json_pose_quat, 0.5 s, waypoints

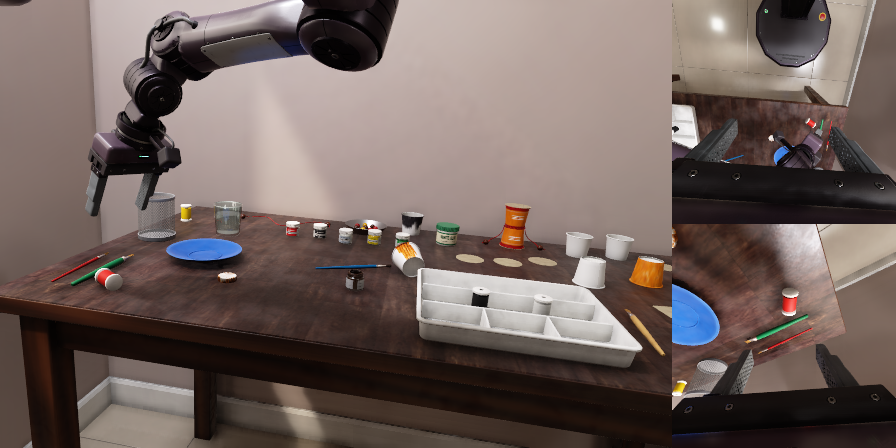R 484 83 142, 16 41 -90, -91 41 2, 75. L 303 -38 431, 0 0 -100, 0 100 0, 110. Camera -201 -389 317, 96 16 -24, 18 -98 7
{"right": {"position": [0.484, 0.083, 0.142], "rotation": [0.184, -0.528, 0.818, 0.134], "gripper": 0.075}, "left": {"position": [0.303, -0.038, 0.431], "rotation": [0.001, 0.000, -1.000, -0.001], "gripper": 0.110}}

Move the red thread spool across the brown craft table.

{"right": {"position": [0.465, 0.085, 0.087], "rotation": [0.115, -0.491, 0.861, 0.064]}, "left": {"position": [0.303, -0.037, 0.432]}}
